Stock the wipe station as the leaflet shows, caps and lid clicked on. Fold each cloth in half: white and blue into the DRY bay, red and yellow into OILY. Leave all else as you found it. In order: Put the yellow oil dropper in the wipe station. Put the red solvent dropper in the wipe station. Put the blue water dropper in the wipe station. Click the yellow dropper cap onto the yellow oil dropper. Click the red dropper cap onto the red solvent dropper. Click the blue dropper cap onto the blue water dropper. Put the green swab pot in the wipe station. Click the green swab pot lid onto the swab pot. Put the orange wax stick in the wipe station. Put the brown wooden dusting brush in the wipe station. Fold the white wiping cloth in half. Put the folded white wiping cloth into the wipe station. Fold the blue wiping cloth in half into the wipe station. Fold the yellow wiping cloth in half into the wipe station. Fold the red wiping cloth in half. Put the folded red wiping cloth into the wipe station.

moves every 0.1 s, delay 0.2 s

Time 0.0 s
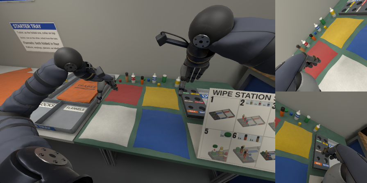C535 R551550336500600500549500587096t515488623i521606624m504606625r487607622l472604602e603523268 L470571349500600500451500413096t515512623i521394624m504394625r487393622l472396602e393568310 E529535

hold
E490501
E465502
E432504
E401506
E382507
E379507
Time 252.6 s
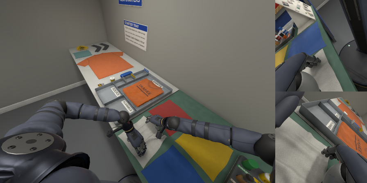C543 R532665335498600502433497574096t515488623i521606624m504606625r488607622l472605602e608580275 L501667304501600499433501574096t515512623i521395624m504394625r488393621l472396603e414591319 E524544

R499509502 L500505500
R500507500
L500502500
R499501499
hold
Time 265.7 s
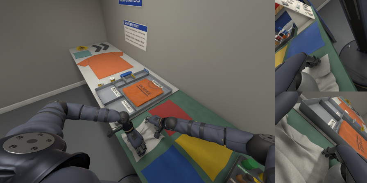C543 R532669336498600502434497575096t516491623i521606624m504606626r488607622l472602603e605583276 L501669304502600499434502575096t515511623i521395624m504394625r488393622l471396602e414592319 E524544

Lt502498500m500499501
Rt499501500 Lt502497500
Rm500500499
hold
Lm500499500
hold
Rm500500501 Lt500499501
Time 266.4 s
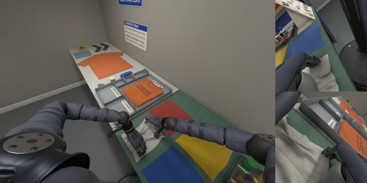C543 R532669336499600502434498575096t516491623i521606624m504606625r488607622l472603603e605583276 L501669304502600498434503575096t517509623i521395624m504394626r488393622l471396602e414592319 E524544

hold
hold
Lt499499500
Lm500499499
hold
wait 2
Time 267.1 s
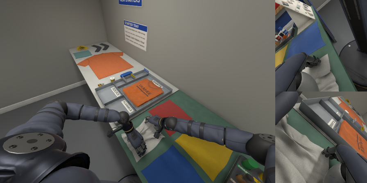C543 R532669336498600502434497575096t516491623i521606624m504606625r488607622l472603603e605583276 L501669304501600499433502575096t516509623i521395624m504394625r488393622l471396602e414592319 E524544

hold
hold
Lm500499501
Lt499499500
hold
Rt499501500
hold
Rm500501500
hold
Lm500499500
hold
Lt498499501
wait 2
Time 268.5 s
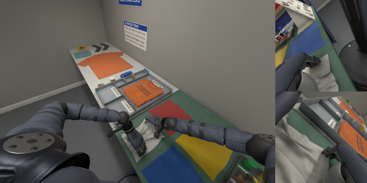C543 R532669336498600502434497575096t516491623i521606624m504606625r488607622l472603603e606583275 L501669304502600498433502575096t516509623i521395624m504394625r488393622l471396602e414592319 E524544

Lt499498500
Lt499499500
Rt499502500
hold
hold
Rt500501501
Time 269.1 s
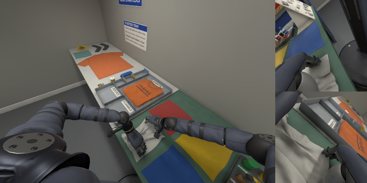C543 R532669336498600502434497575096t515492623i521606624m504607625r488607622l472603603e605583276 L501669304501600499433502575096t516508623i521395624m504394625r488393622l471396602e414592319 E524544

Lt498499500
Lm501499499
hold
hold
Rt500500499
hold
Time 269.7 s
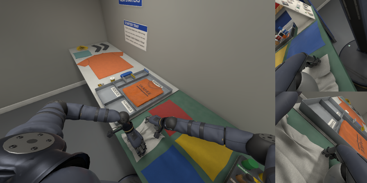C543 R532669336499600502434498575096t515492624i521606624m504607625r488607622l472603603e605583276 L501669304501600499433502574096t516508623i521395624m504393625r488393622l471396602e414592319 E524544

hold
Rt500502501m500500501 Lm500499501
hold
Lm500500501
hold
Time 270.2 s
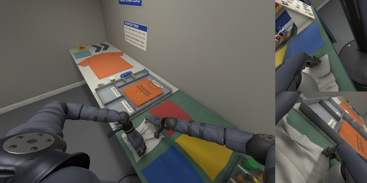C543 R532669336498600502434497575096t516492623i521606624m504606626r488607622l472603603e606583276 L501669304501600499433502575096t515508623i521395624m504393625r488393622l471396602e414592319 E524544

Rt500501500
hold
Rm500500499
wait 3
Lt499500500
hold
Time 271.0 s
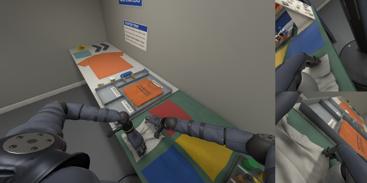C543 R532669336499600502434498575096t516492623i521606624m504607625r488607622l472603603e605583276 L501669304501600499433502575096t515508623i521395624m504394625r488393622l471396602e414592319 E524544

hold
Rm500500501
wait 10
Lm499499500
hold
hold
hold
Rm501500500
hold
hold
hold
Lm500499499
Lt500499500
R501500500501500501500 L500501501502500502500
R501499499502500503500 L500500500503500503500
R501499499503500503500m499500500 L501499500503500503500t500502500
R501500499503500502500t499501500m499500500 L501500499503500503500t500504500m500500501
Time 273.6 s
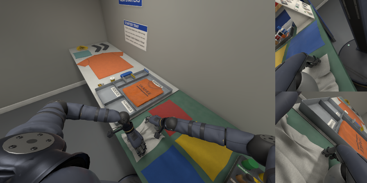C543 R532669336497600504434495575096t516492623i521606624m505606625r488607622l472603603e607584274 L501669304499600501433499575096t515507623i521395624m504392624r488393622l471396602e415592319 E524544

R502501497 L502502498t500504500m500501501
R504502496501499501500 L503502497501500501500
R505503495 L504503496t500501500
R506503494t500499500 L504503496m500498501
R507504494 L504502495
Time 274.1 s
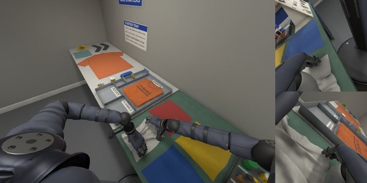C543 R533668334494600507433491574096t515496624i521606624m504606625r488607622l472603603e609585271 L502668303498600503434496575096t515512623i521395624m504397625r488393622l471396602e416592320 E524544

R507504494 L504502495m499493501
R507504493t501495499 L504503495m499491500
R508504493t501494499 L505502495m499488499
R508504493 L505502494m499485499
R507504493 L505502494m499485498
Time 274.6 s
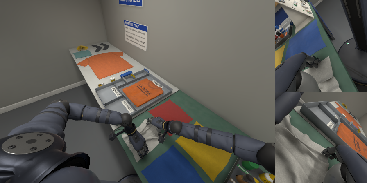C543 R535668332495600507433491574092t516500624i521606624m504607625r488607622l472603603e612585269 L504668301498600503433496574096t515512623i521395624m504401626r488393622l471396602e418593320 E524544

R507504493t501493499m500499500 L505501494m500487498
R507504493 L505501494m500489498
R507504493 L504501495m500496498
R507504493t501493499 L504501496m500502500
R507504493 L504501496m500504500
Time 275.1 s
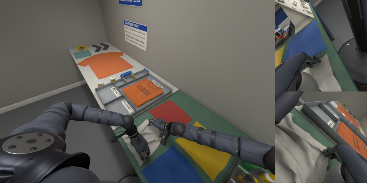C543 R538668329494600507433491574091t516500624i521606624m504606625r488607622l472603603e614585266 L506668298497600504434495575096t515513623i521395624m504385624r488393622l471396602e419594320 E524544

R507503493 L504501496m500507501
R507503493t501493499 L504501496t501498501m500506501
R506504493 L503502496m500505501
R506503493 L503502496
R506503494 L503502497m501501501
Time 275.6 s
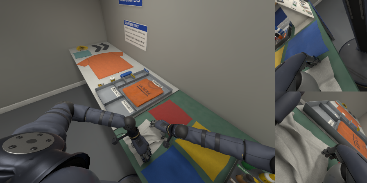C543 R540668326494600507433491574092t517499624i521606624m504606625r488607622l472603603e617585264 L508668296497600504434495575096t515512623i521395624m504394625r488393622l471396602e421596320 E524544

R504503496 L502502498t500501500
hold
Lm501496500
Rt500494499 Lm501495500
Lm501494500
Lm500493500
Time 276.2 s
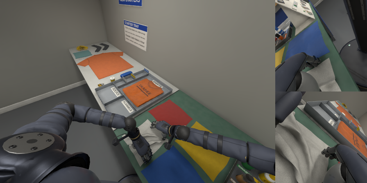C543 R541668325494600507433491574092t517499625i521606624m504606625r488607622l472603603e618585262 L509668295498600503433496574096t515513623i521395624m504398626r488393622l471396602e421596320 E524544

hold
Rt500494499 Lm500492499
Lm500491499
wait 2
Lm500493499
hold
Rt499494499
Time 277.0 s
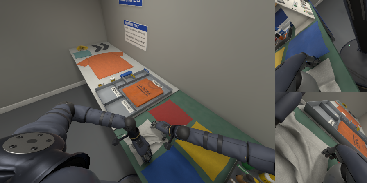C543 R541668325494600507433491574092t517499625i521606624m504606625r488607622l472603603e618585262 L509668295497600503433496574096t515512623i521395624m504394626r488393622l471396602e421596320 E524544

hold
hold
Lm501497499
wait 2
Rt500494498 Lm500499500
hold
Lm500500501
Rt500495499
R502503499 Lm500500501
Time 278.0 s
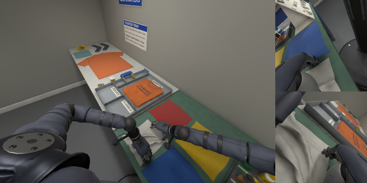C543 R541668325494600507433491574093t517498624i521606624m504606625r488607622l472603603e618585262 L509668295497600503433496574096t515512623i521395624m504391625r488393622l471396602e421596320 E524544

hold
Rt499495500 Lm500501500
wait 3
Lm500502501
hold
hold
Lm501502501
hold
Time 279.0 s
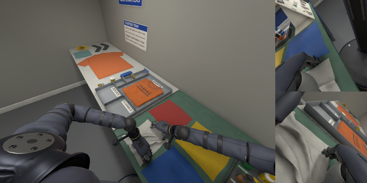C543 R541668325494600506433491574092t517499625i521606624m504606625r488607622l472603603e618585262 L509668295497600503433496575096t515513623i521395624m504392625r488393622l471396602e421596320 E524544

Rt499494498 Lm501503501
hold
Rt499493498
Rt499494499
Lm500503501
hold
Lm500504501
hold
hold
hold
hold
Lm501504500
hold
hold
hold
Lm500504501
hold
Rt500494499
Lm501505501
hold
Lm501505502
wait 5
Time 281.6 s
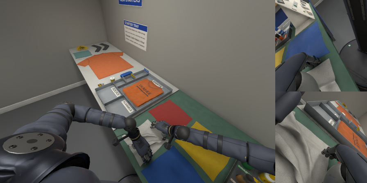C543 R541668325494600507433491574093t517498624i521606624m504606625r488607622l472603603e618585262 L509668295497600503434496575096t515513623i521395624m504394625r488393622l471396602e421596320 E524544

Lm500504501
hold
hold
hold
Lm500504500
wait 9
Lm501504501
hold
Rt500494499 Lm501505502
hold
hold
hold
Lm500504501
hold
hold
hold
Lm500504500
hold
hold
hold
hold
hold
hold
hold
Rt501494499 Lm501504501
hold
hold
hold
hold
hold
hold
R502497498 L499496501
R501492499500501500500 L499490502
R497485504499501500500t499496500 L498485506500500500500m500499500
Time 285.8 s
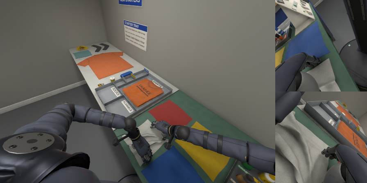C543 R542668325495600506433492574096t518494623i521606624m504606625r488607622l472603603e618585262 L508668295497600503434496575096t515513623i521395624m505396626r488393622l471396602e421596320 E524544

R493484507498501499500t498496500 L494484510498499499500m499497500
R489489511496503496500t498496500 L490489517497498497500
R486495514494504495500 L488496522496498495500
R487502514494504495500t499499500 L488503521495498495500m500499499
R489508512495503496500 L490508518495499496500
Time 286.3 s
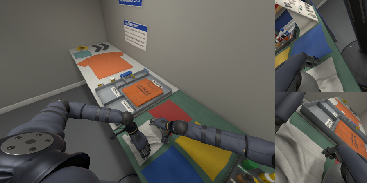C543 R537662329499600500437499577096t516488623i521606624m504606625r488607622l472603603e614581269 L505661302501600499432501573096t515513623i521395624m504394626r488393622l471396602e415591320 E524544

R493511507 L494511511
R498512503500501499500 L498512504
R500511500 L500511500
R500507500 L500508500
hold
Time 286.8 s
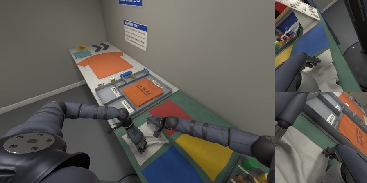C543 R534667332503600496439505579096t515488623i521606624m504606625r488607622l472603603e607583274 L502667307505600495431507572096t515513623i521395624m504394625r488393622l471396602e413592318 E524544

R499501500 L500501500
hold
hold
R500501499
Rm500501500 L500501500
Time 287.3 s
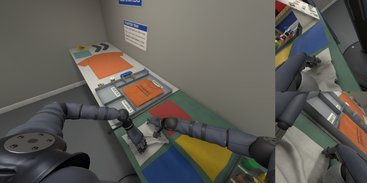C543 R534668332503600496439505579096t515488623i521606624m504606625r488607622l472603603e607584274 L502668307505600495431507572096t515513623i521395624m504394625r488393622l471396602e414592318 E524544

R500502500m501501500 L500503500
R500503500 L500504500
L500504500
hold
R500503500m501501501 L499504501
R498503502 L497504503t500498501
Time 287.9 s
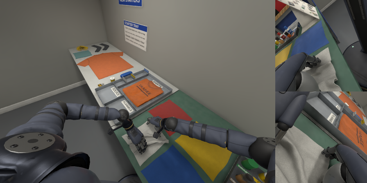C543 R534668333503600497439504579096t515488623i521606624m504606625r488607622l472603603e607585274 L502669307504600496431506572096t515514623i521395624m504394625r488393622l471396602e414592319 E524544

R497504505 L495504505
R496504506 L494504506
R495504506m501505500 L494504507
R495504507m501508500 L493505508
R495505507m501511499 L493505509t500505498
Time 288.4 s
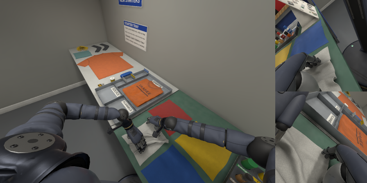C543 R533668335503600498439503579096t515488623i521606624m504600626r488607622l472603603e605585275 L501668309504600496431506573096t515508624i521395624m504394625r488393622l471396602e413592319 E524544

R494505508m501513499 L492506509t500508498
R494504508498499499500m501515498 L492506509t500511497
R494504508m500517498 L492506510t500512496
R495504508m500514497 L492506510t500515495
R495504508m500513497 L491506510t500519494
